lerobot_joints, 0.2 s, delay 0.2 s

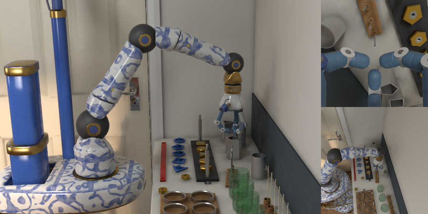R joints -11 27 -1 88 1 66 -116, 545 90 156, 0 0 -100, -58 81 0, 16, tips 0 -16 132, 14 8 133, -14 8 133. Torso joints 464. Base. Camera 326 -1633 720, -2 97 -26, 100 1 -3
{"j1.pos": -11.4, "j2.pos": 26.7, "j3.pos": -1.2, "j4.pos": 87.8, "j5.pos": 0.6, "j6.pos": 65.7, "j7.pos": -115.6, "grip.pos": 11, "thumb_x.pos": 0.0, "thumb_y.pos": -15.8, "thumb_z.pos": 132.4, "index_x.pos": 13.6, "index_y.pos": 7.9, "index_z.pos": 132.8, "middle_x.pos": -13.6, "middle_y.pos": 7.9, "middle_z.pos": 132.9, "t1.pos": 463.6, "forward.pos": 0.0, "left.pos": 0.0, "turn_left.pos": 0.0}

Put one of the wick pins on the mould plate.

{"j1.pos": -11.0, "j2.pos": 29.0, "j3.pos": -0.5, "j4.pos": 91.8, "j5.pos": 0.2, "j6.pos": 58.8, "j7.pos": -116.8, "grip.pos": 11, "thumb_x.pos": 0.0, "thumb_y.pos": -15.9, "thumb_z.pos": 132.5, "index_x.pos": 13.9, "index_y.pos": 8.0, "index_z.pos": 133.0, "middle_x.pos": -13.9, "middle_y.pos": 8.0, "middle_z.pos": 133.0, "t1.pos": 463.6, "forward.pos": 0.0, "left.pos": 0.1, "turn_left.pos": 0.0}
